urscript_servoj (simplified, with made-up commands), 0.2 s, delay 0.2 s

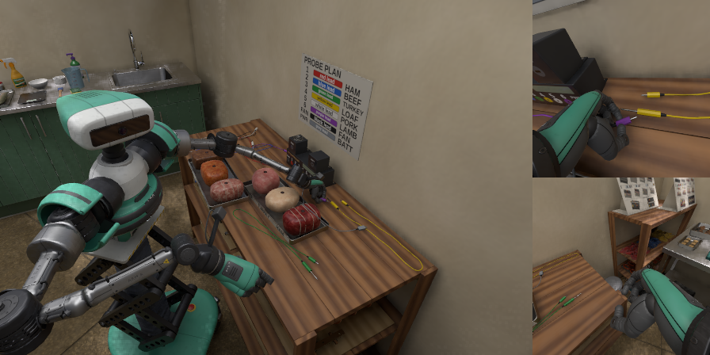R joints 107 75 -90 117 75 -54 82, 538 -213 239, 18 56 -81, 94 -35 -3, 11, tips 18 28 106, 18 66 107, 6 44 74, -10 40 66, -21 39 60. L joints 72 47 -76 66 35 -62 111, 682 407 3, 38 -15 -91, -34 -94 1, 0, tips 17 -36 106, 19 -56 107, 7 -44 69, -9 -40 61, -21 -39 55. Torso joints 264. Base. Camera 673 -717 905, -18 80 -57, 98 21 0
right: servoj([1.8647, 1.3118, -1.5765, 2.0487, 1.3091, -0.9441, 1.4299])
right: rq_move(225)
right: set_thumb([0.018, 0.028, 0.106])
right: set_index([0.018, 0.066, 0.107])
right: set_middle([0.006, 0.044, 0.074])
right: set_ring([-0.010, 0.040, 0.066])
right: set_little([-0.021, 0.039, 0.060])
left: servoj([1.2501, 0.8213, -1.3213, 1.1553, 0.6088, -1.0841, 1.9371])
left: rq_move(255)
left: set_thumb([0.017, -0.036, 0.106])
left: set_index([0.019, -0.056, 0.107])
left: set_middle([0.007, -0.044, 0.069])
left: set_ring([-0.009, -0.040, 0.061])
left: set_little([-0.021, -0.039, 0.055])
set_torso([0.264])
set_base([0.000, 0.000, 0.0000])

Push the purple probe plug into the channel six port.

right: set_ring([-0.010, 0.041, 0.066])
left: servoj([1.2939, 0.8393, -1.2923, 1.1989, 0.6315, -1.1661, 1.8951])
left: set_thumb([0.019, -0.047, 0.100])
left: set_index([0.021, -0.044, 0.102])
left: set_middle([0.007, -0.044, 0.064])
left: set_ring([-0.009, -0.040, 0.058])
left: set_little([-0.021, -0.041, 0.052])
